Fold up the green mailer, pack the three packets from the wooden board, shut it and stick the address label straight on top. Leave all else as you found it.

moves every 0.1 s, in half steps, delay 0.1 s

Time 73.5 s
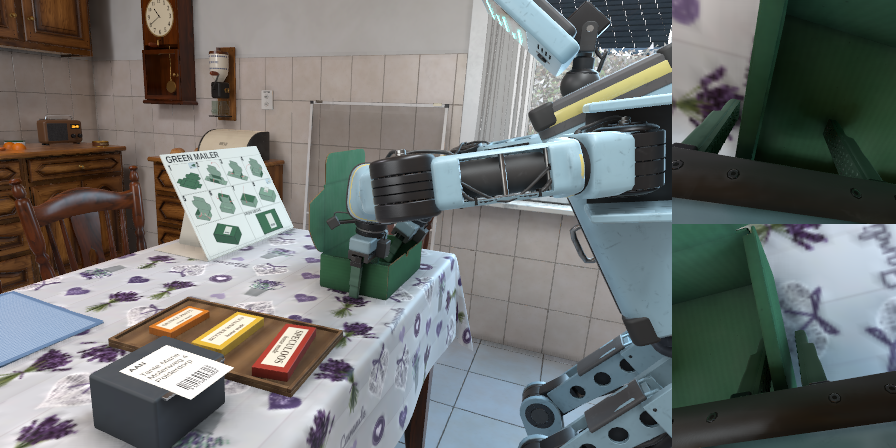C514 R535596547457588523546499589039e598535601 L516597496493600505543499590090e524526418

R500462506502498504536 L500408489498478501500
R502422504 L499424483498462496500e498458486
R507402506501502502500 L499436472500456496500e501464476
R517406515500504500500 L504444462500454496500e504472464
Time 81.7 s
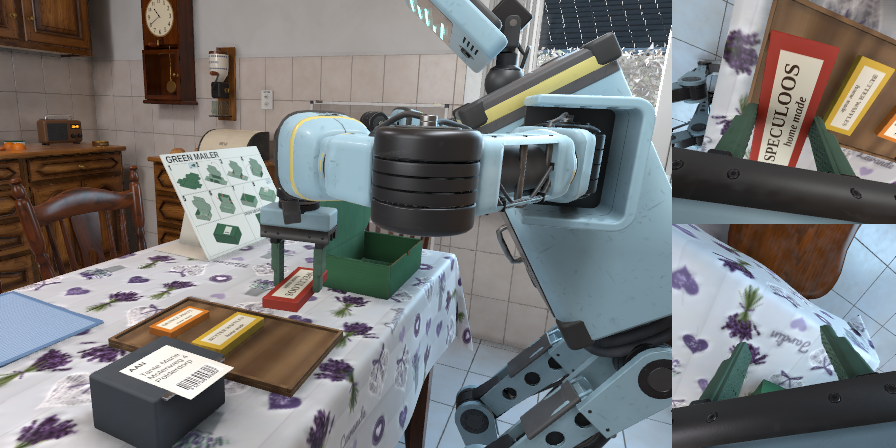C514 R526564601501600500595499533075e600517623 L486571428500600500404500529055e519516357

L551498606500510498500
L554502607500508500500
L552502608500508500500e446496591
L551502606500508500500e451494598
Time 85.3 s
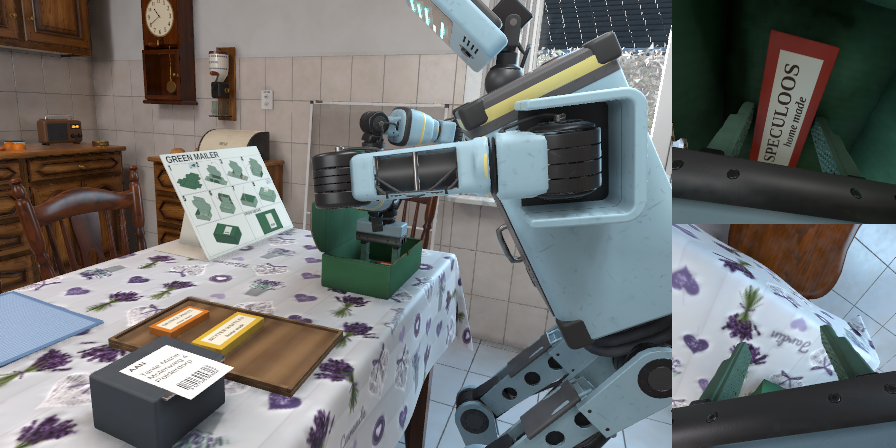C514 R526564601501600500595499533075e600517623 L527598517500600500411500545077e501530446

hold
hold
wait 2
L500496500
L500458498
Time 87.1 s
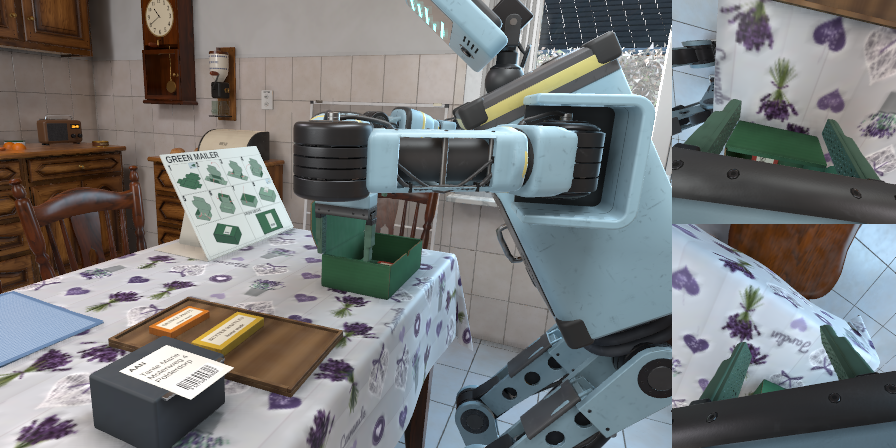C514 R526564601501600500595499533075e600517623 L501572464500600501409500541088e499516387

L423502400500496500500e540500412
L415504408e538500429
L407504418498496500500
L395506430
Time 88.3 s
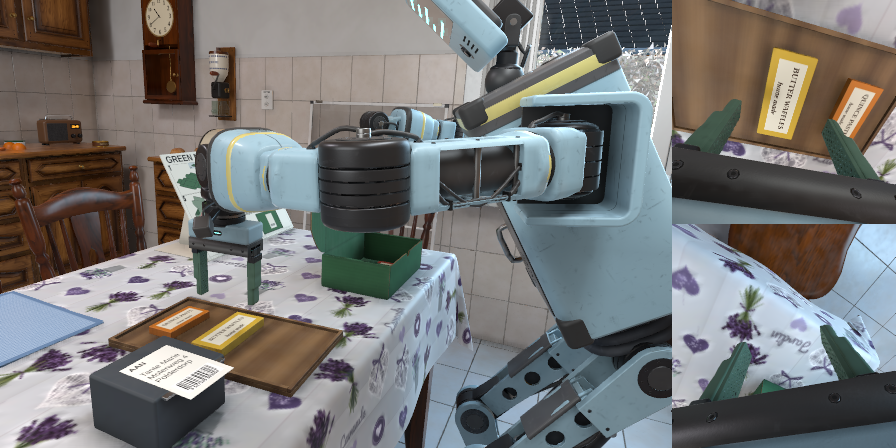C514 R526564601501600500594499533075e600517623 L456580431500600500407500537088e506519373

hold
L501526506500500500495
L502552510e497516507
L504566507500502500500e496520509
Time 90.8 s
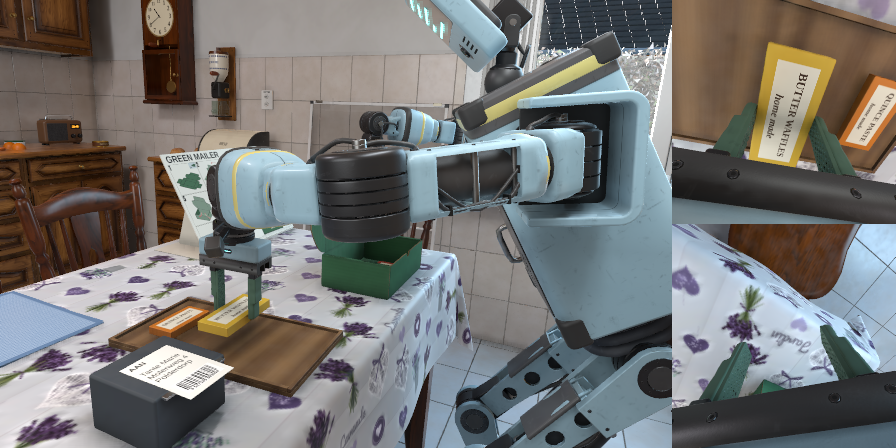C514 R526564601501600500595499533075e600517623 L462583435500600500408500539057e506520373

L591450536500502500500
L599468544500504500500e502482498
L601480552
L597486563500502498500
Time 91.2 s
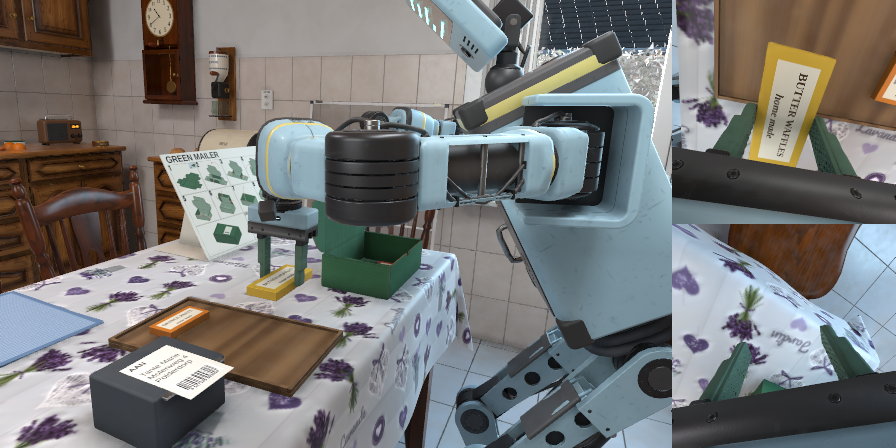C514 R526564601501600500595499533075e600517623 L482575444499600500408499540057e507517371

L588490575500502498500
L579492583500504498500
L573496591e463494584
L564498597500502498500
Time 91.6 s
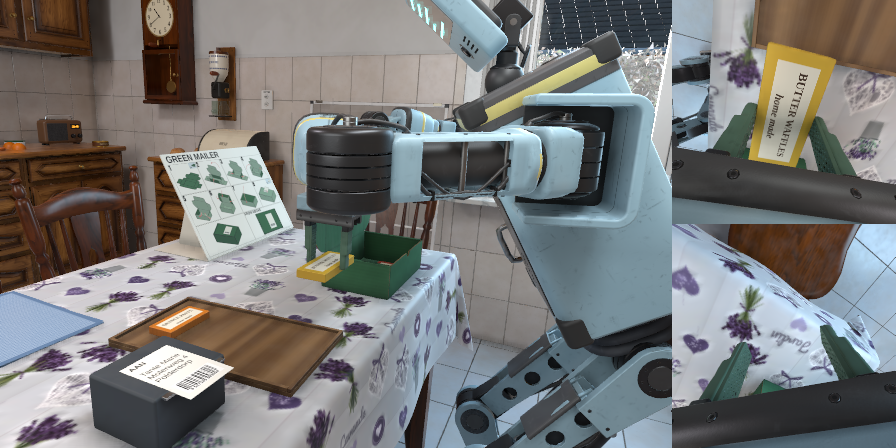C514 R526564601501600500595499533075e600517623 L500573462500600500409500542057e500516385

L556498601500504500500
L552500601500504500500
L552500601
L553500603
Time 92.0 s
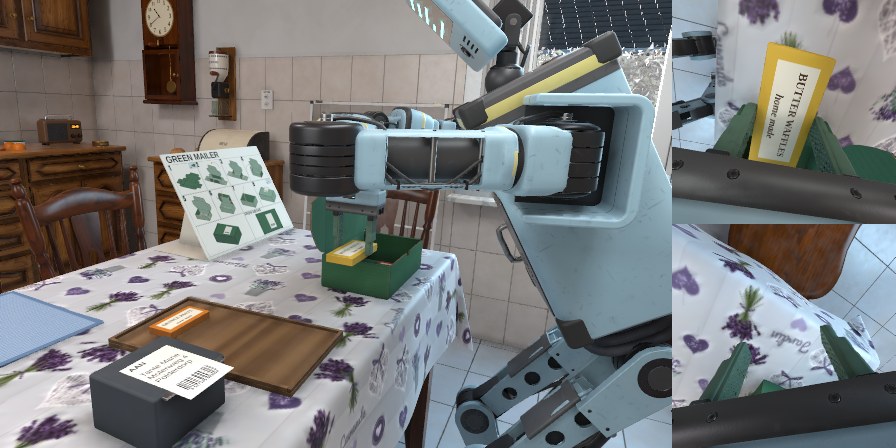C514 R526564601501600500595499533075e600517623 L510573482500600500410500544057e495516404

L553500603e502496616
L550500602
L548508602
L544522601
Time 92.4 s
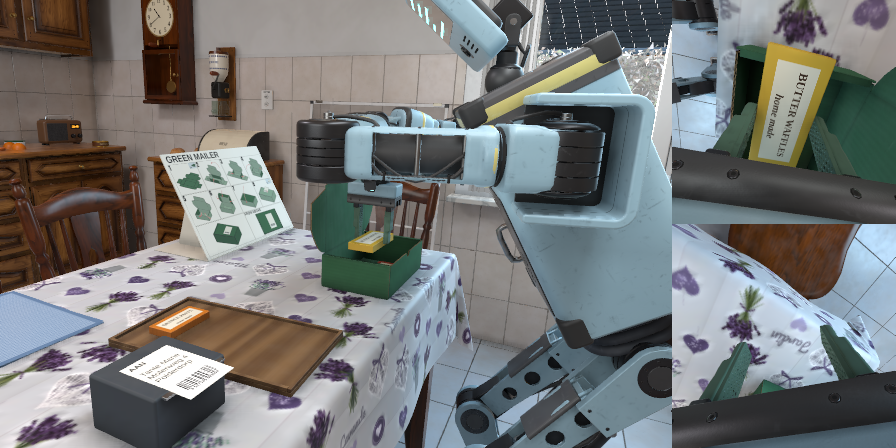C514 R526564601501600500595499533075e600517623 L523573507500600500410500544057e497517435

L533524577
L514512536
L501502506
hold
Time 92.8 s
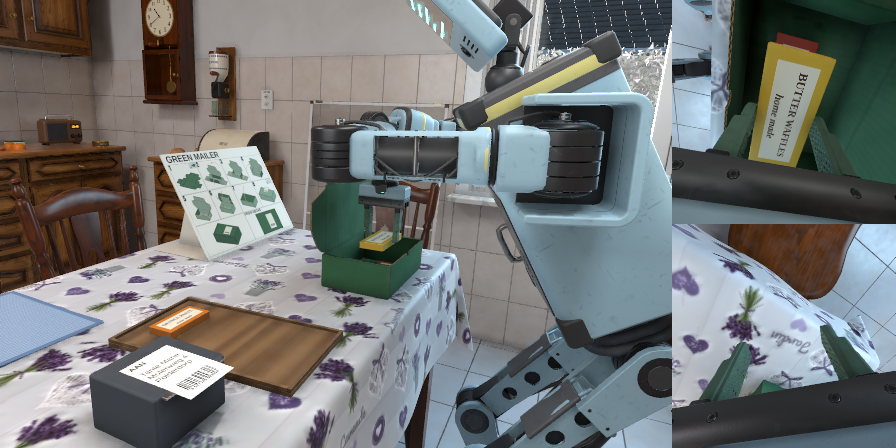C514 R526564601501600500594499533075e600517623 L527576517500600500410500544057e500519446

hold
L498530500
L498560500
L500572498
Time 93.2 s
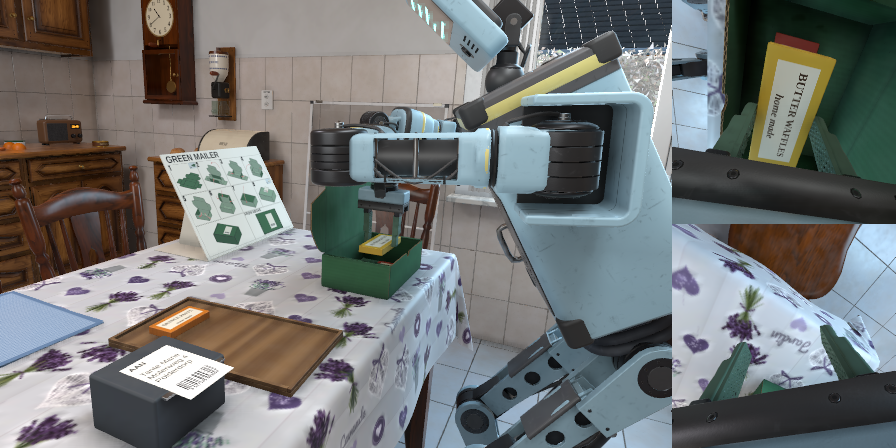C514 R526564602501600500595499533075e600517623 L527583517500600500410500544057e500522446

L500568500
L500552500
L500530500
L500514500
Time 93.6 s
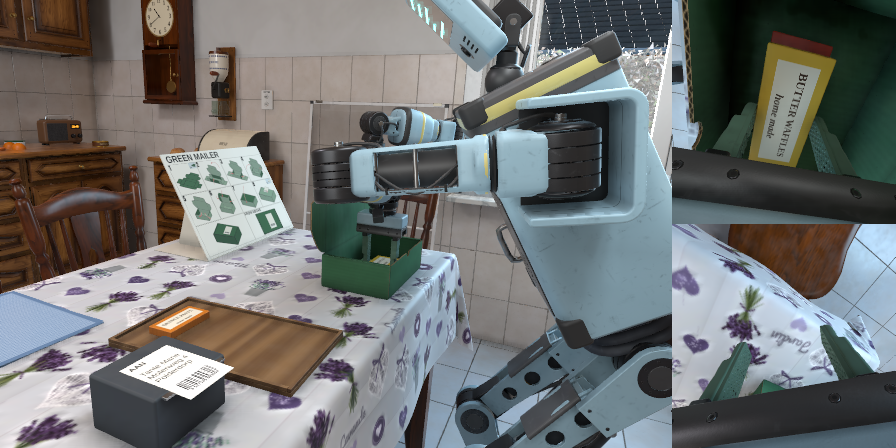C514 R526564601501600500595499533075e600517623 L527594517500600500410500544057e501528446

hold
hold
hold
L500500500
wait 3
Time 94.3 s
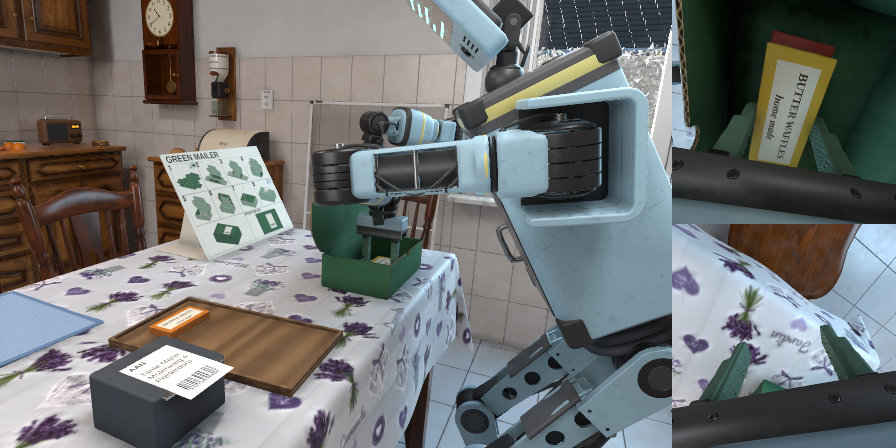C514 R526564601501600500595499533075e600517623 L527594517500600500410500544057e501529446

hold
hold
hold
hold
L500500500500500500519
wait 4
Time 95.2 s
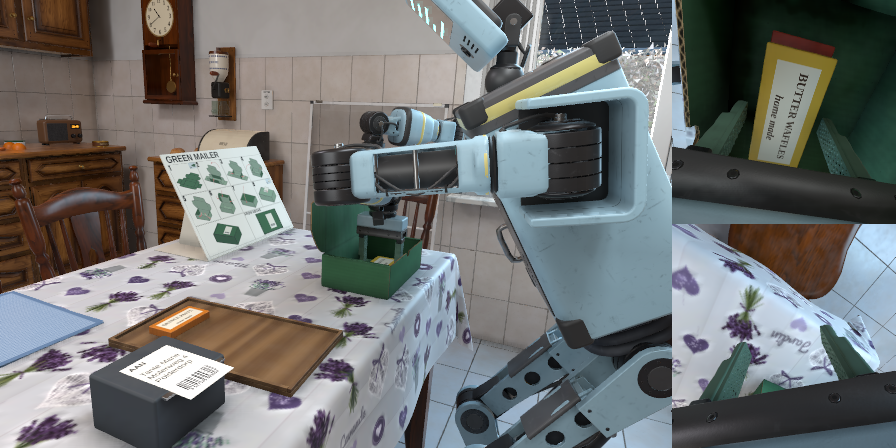C514 R526564601501600500595499533075e600517623 L527594517500600500410500544076e501529446

hold
L500488498
L498444492
L496404480
L485402456
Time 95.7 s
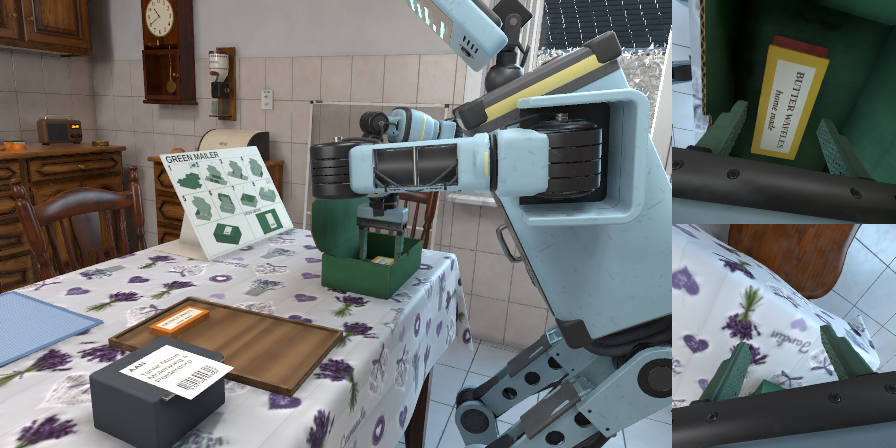C514 R526564602501600500595499533075e600517623 L526583515500600500410500544076e499523443

L469424429
L455458405
L446488393
L443500387
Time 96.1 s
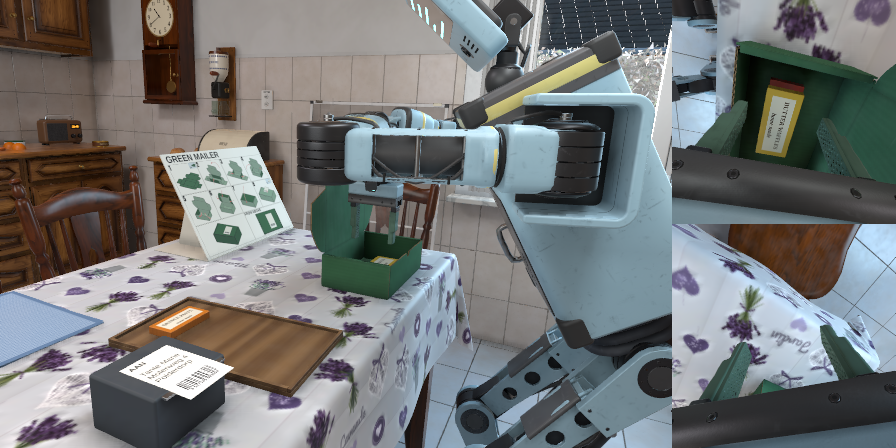C514 R526564601501600500595499533075e600517623 L517572496500600501410499544076e495517423

L443500385
L443500387
L442500390e521494379
L434502393500498500500e531492385
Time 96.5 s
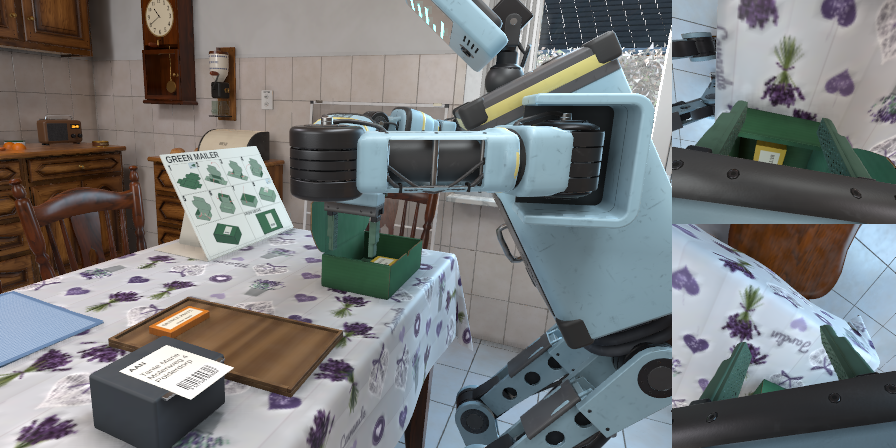C514 R526564601501600500595499533075e600517623 L505572471500600500410500544076e497517395

L425500399e536496398
L413502410e534498419
L404502422
L393502437500498500500
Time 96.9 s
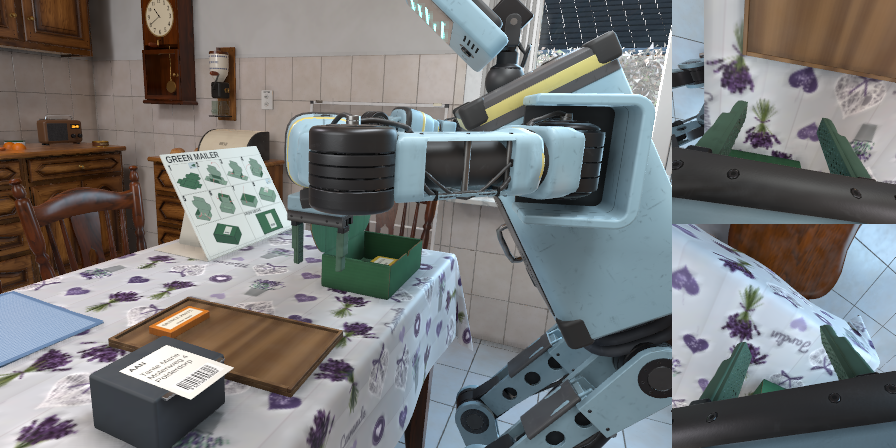C514 R526564601501600500595499533075e600517623 L487573451500600501410500543076e504516376

L383504451
L377504469
L375504482
L373506490498498502500e475496554
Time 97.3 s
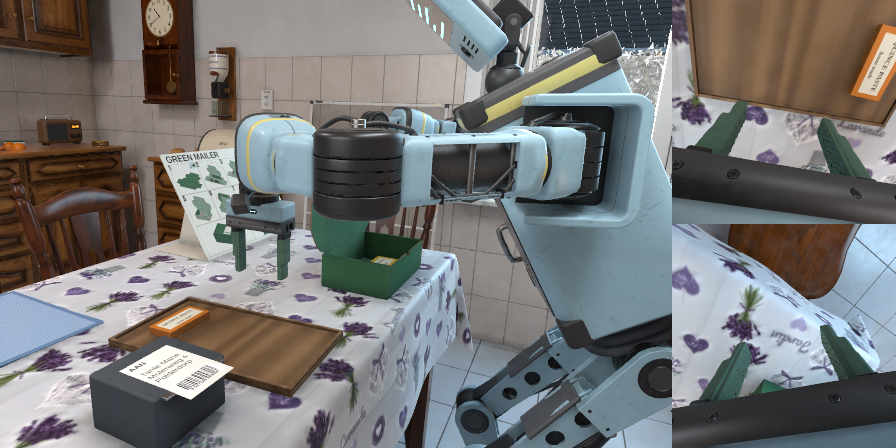C514 R526564601501600500595499533075e600517623 L461574443501600500410501543076e503517379

L376510496
L387520499
L402532498500500502500
L430526499
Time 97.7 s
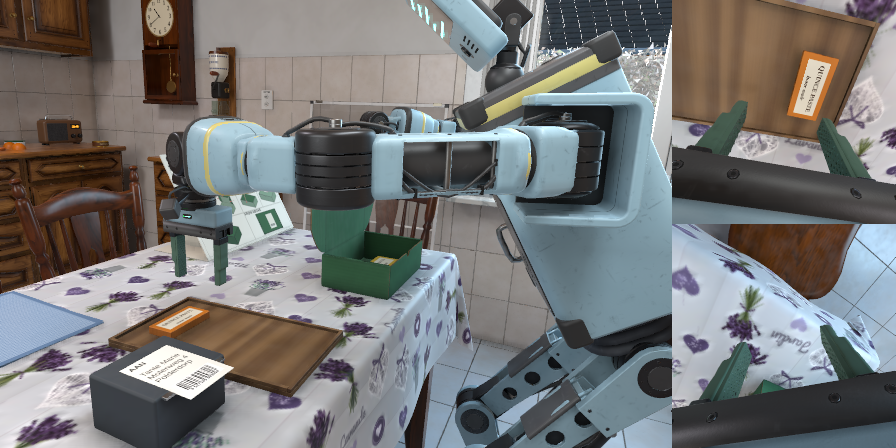C514 R526564601501600500595499533075e600517623 L436578441501600500409501542076e497519394

L470512502
hold
hold
hold
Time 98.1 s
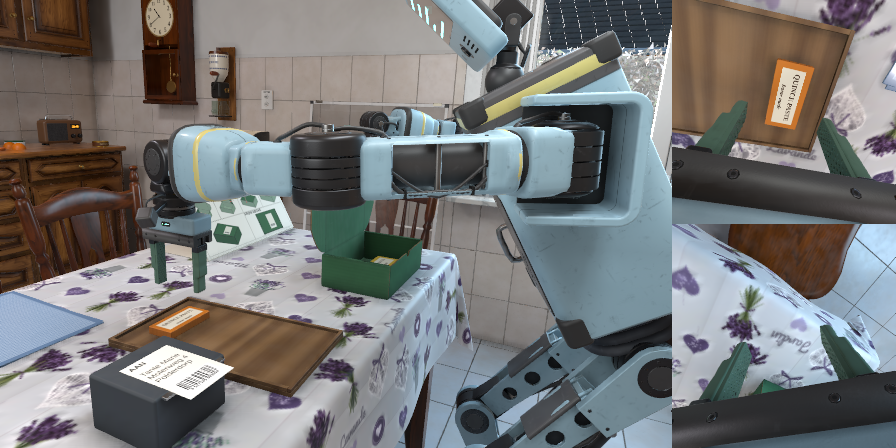C514 R526564601501600500594499533075e600517623 L433580441500600500409500542076e496520398

hold
hold
L498500502
hold
hold
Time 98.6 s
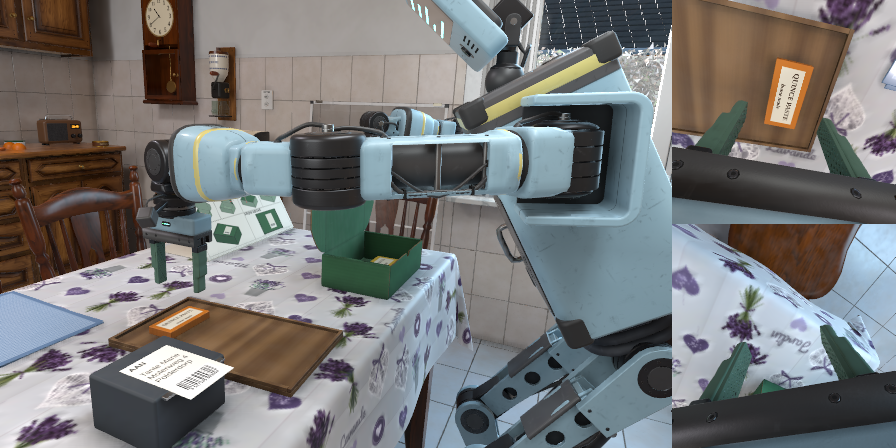C514 R526564601501600500595499533075e600517623 L432580441500600500409500542076e496520399

L500504502
L499526504
L497552507
L499564506
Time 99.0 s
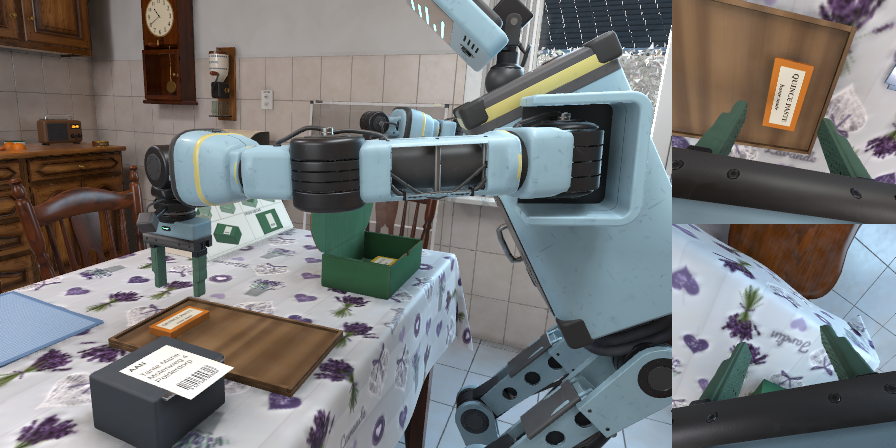C514 R526564601501600500595499533075e600517623 L432586442500600500409500542076e496522400

L498560502
L498548502
L498534500
L500516500
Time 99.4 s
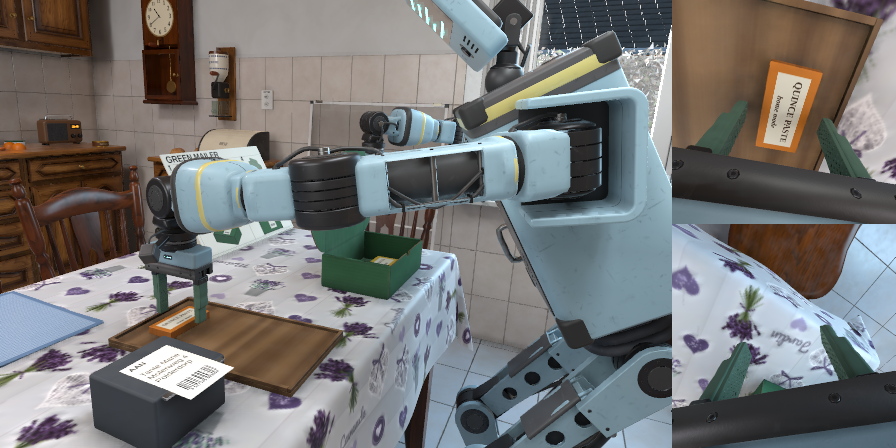C514 R526564601501600500595499533075e600517623 L432596442501600500409500542076e496527402

hold
L500500500
hold
L500500500500498500470
L500502500
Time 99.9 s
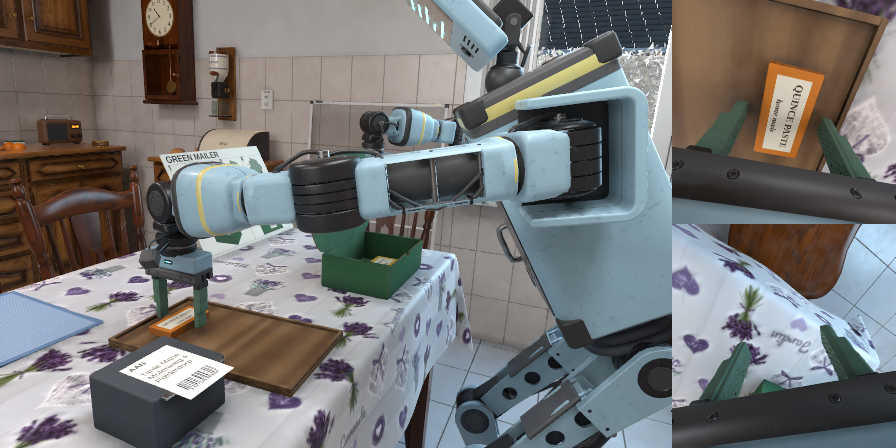C514 R526564601501600500595499533075e600517623 L432597442500600500409500542075e496528403

hold
L500502500
L500500500
L500492500
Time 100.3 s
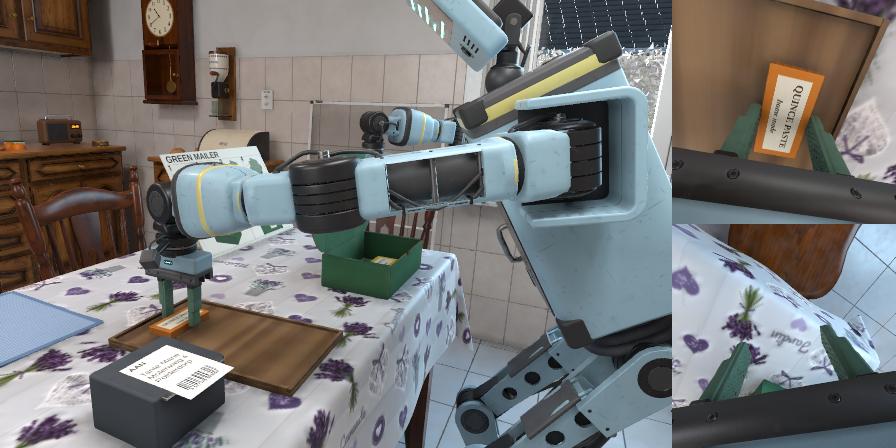C514 R526564601501600500595499533075e600517623 L432597442500600500409500541049e496528403

L504478501500500500496
L525444503
L550416504
L577422504500502500500
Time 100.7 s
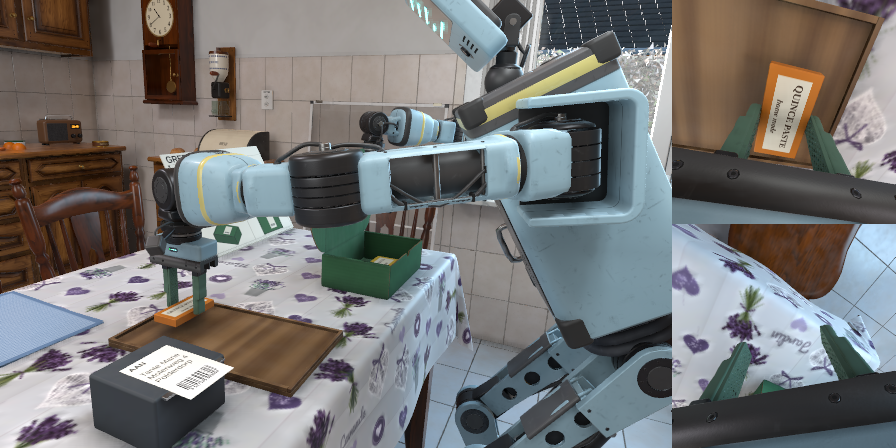C514 R526564601501600500594499533075e600517623 L437586443500600500409500541048e497523395

L597444506
L608464508e523478434
L617474510e521482446
L619482513500502498500e519490457
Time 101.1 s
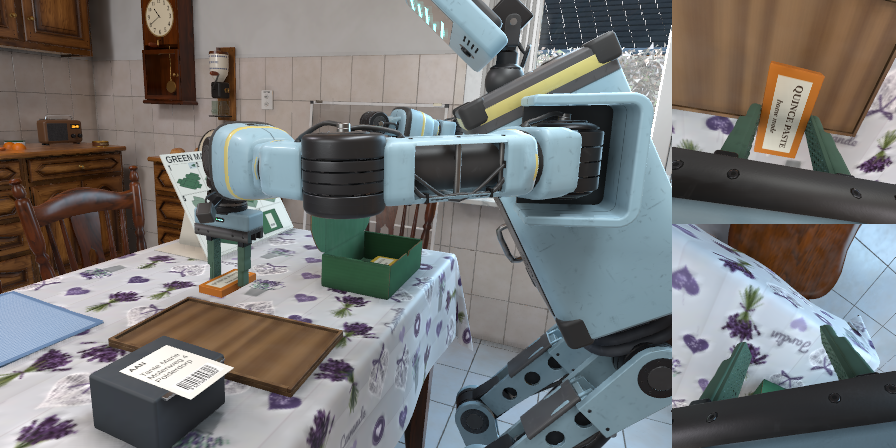C514 R526564601501600500595499533075e600517623 L456577444499600500409499542048e501519384

L618486518e516494468
L616490528e507496486
L613490539
L606492555500502498500
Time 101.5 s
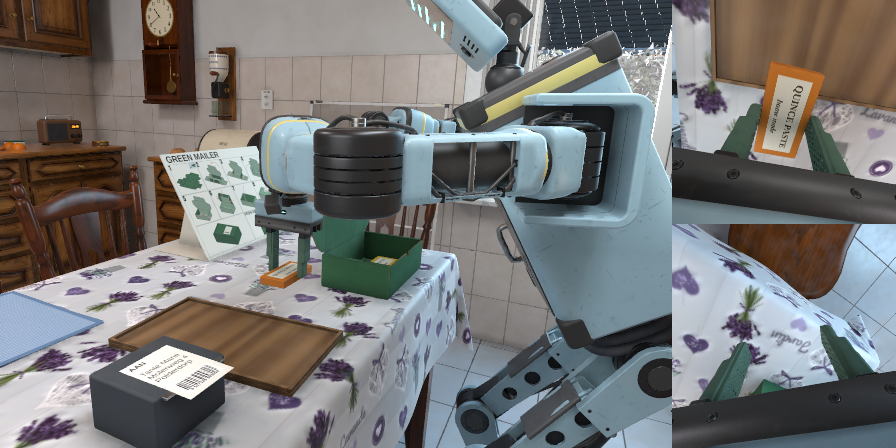C514 R526564601501600500595499533075e600517623 L484574451499600500409499542048e504517377

L599494571
L585496584
L573498593e467496595
L562498601500502498500
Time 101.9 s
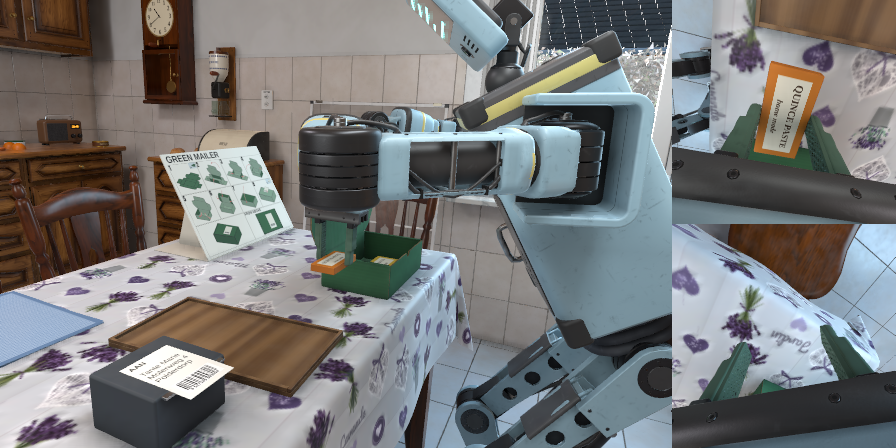C514 R526564601501600500595499533075e600517623 L501573466499600500410500543048e500517387

L557498604
L555500605
L553500605
L552500608
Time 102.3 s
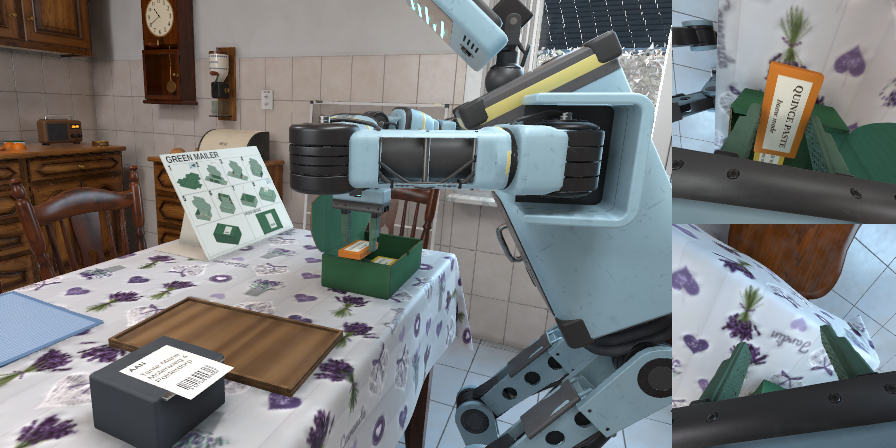C514 R526564601501600500595499533075e600517623 L515573492500600500410500544048e494517418

L552502608
L549514606
L544526599
L525520562
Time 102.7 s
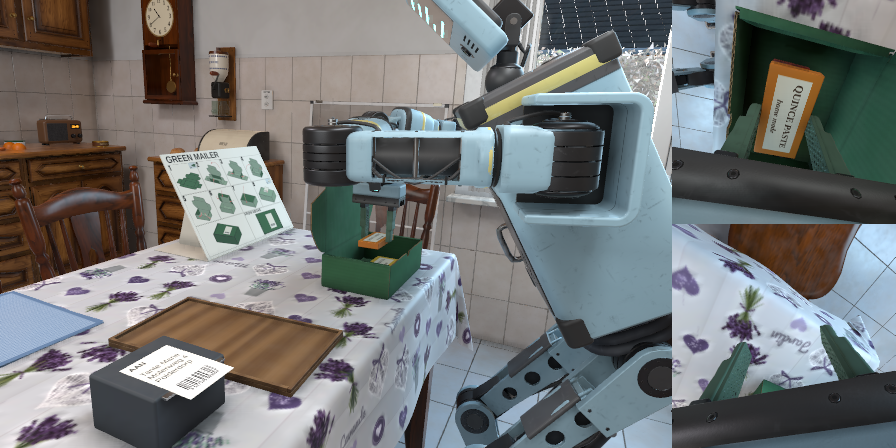C514 R526564602501600500595499533075e600517623 L526576515500600500410501544048e499520443

L507506521
L498500500
hold
hold
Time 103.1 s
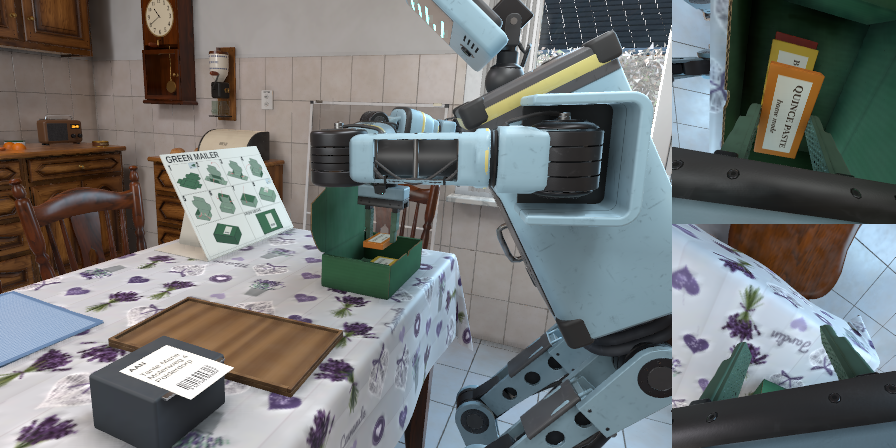C514 R526564601501600500594499533075e600517623 L527577518500600500410500544048e500520446

hold
hold
L500500498
hold
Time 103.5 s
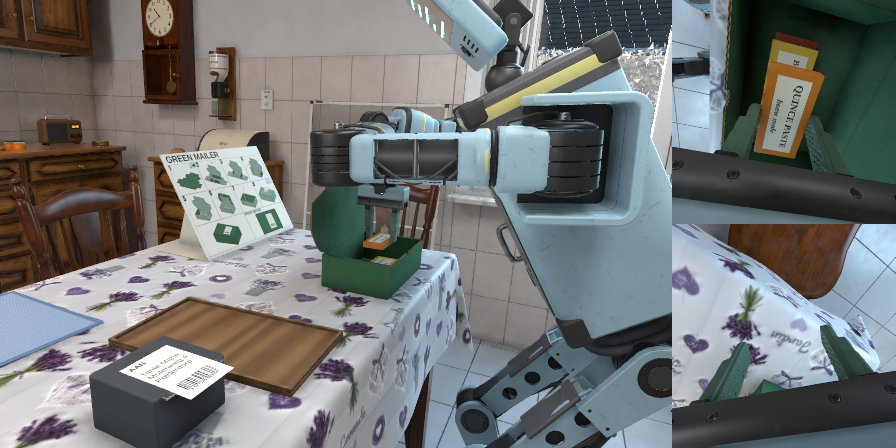C514 R526564601501600500595499533075e600517623 L527577518500600500410500544048e500520446

hold
L500524500e500504502
L500548498
L500558498
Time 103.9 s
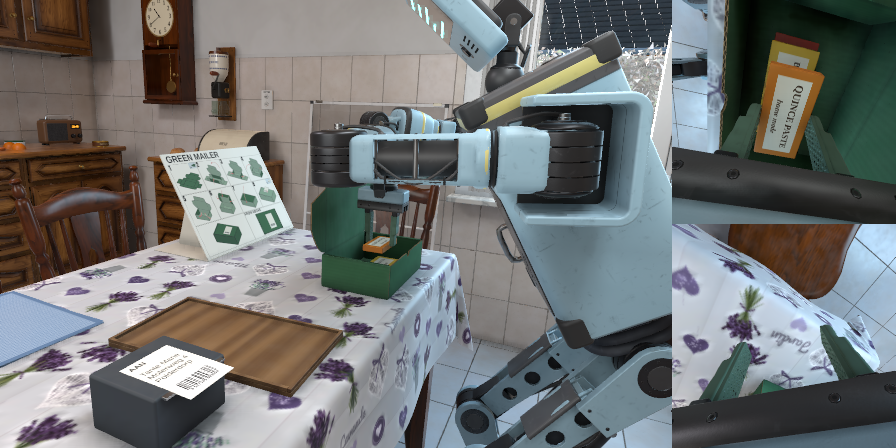C514 R526564601501600500595499533075e600517623 L527582517500600500410500544048e500522446

L500554500500500502500
L500542500
L500528500
L500516500
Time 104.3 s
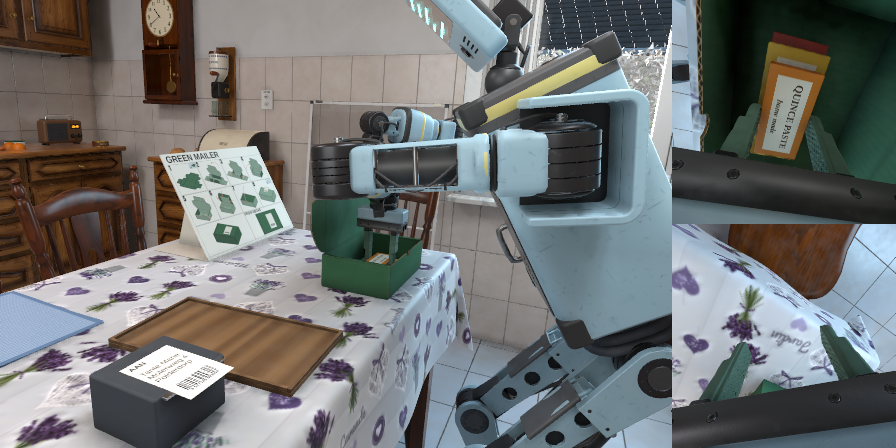C514 R526564601501600500595499533075e600517623 L527590517499600500410499544049e501526446

hold
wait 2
L500500500
hold
hold
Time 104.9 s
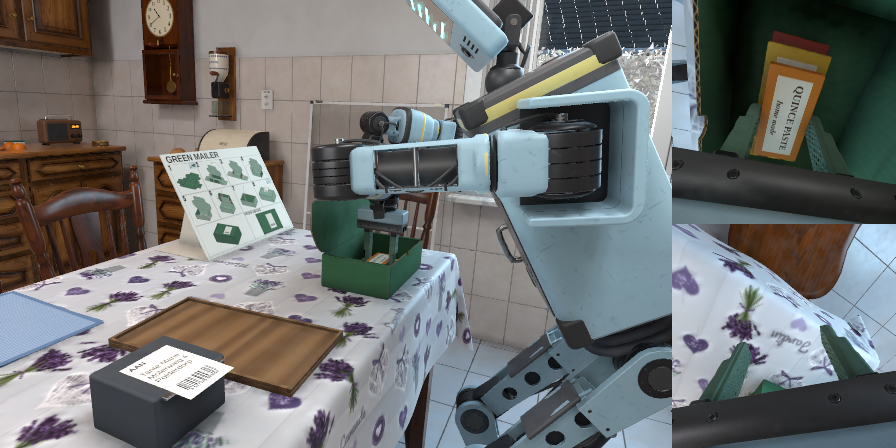C514 R526564601501600500595499533075e600517623 L527591517499600500410499544048e501527446

hold
L500500500
hold
hold
hold
L500500500500500500522
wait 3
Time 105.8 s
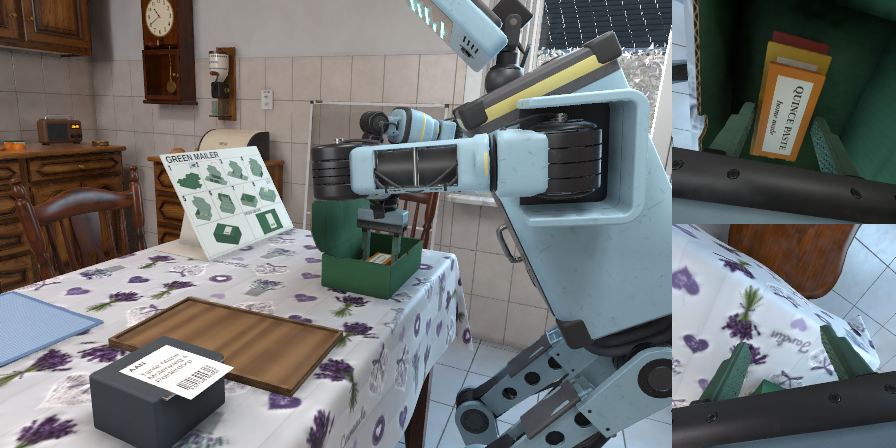C514 R526564601501600500595499533075e600517623 L527591517499600500410499544070e501527446

hold
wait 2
L502480498
L501446494
L498422488
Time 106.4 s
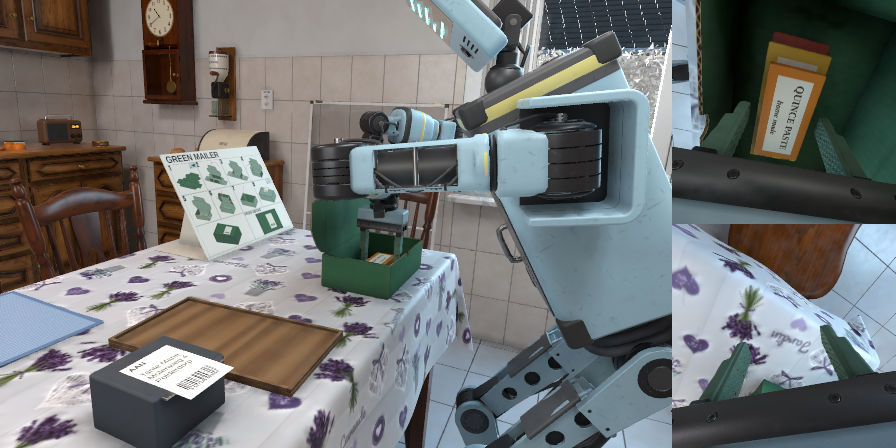C514 R526564601501600500595499533075e600517623 L527587517499600500410499544070e500524445

L496416480
L488428462
L475448440
L466466426
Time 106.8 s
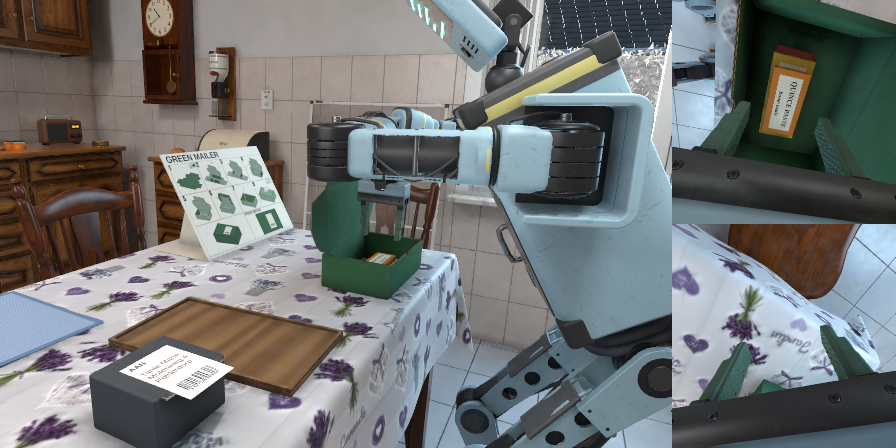C514 R526564602501600500595499533075e600517623 L525571511499600501410499544070e497516437

L463478420
L462486418
L462488418
L464488418
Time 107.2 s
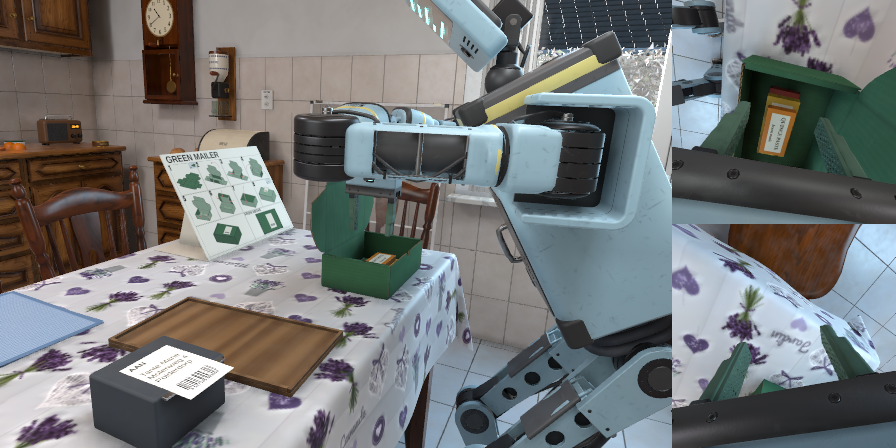C514 R526564601501600500595499533075e600517623 L518566495499600501410499544070e494514422

L464488418
L473492438
L488498472
hold
